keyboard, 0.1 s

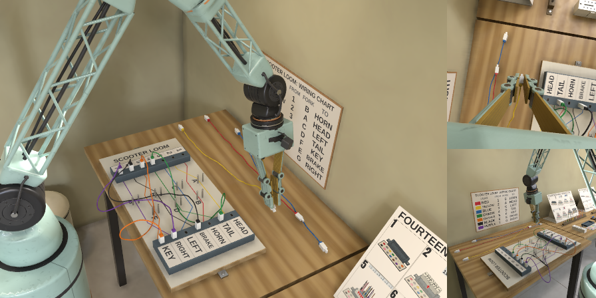R 177 917 1007, 14 97 -19, -85 2 -52, 12. Camera 1029, 2 59 81, 100 -4 0

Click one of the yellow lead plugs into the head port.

> a6 r6 s1 i3 j2 x12
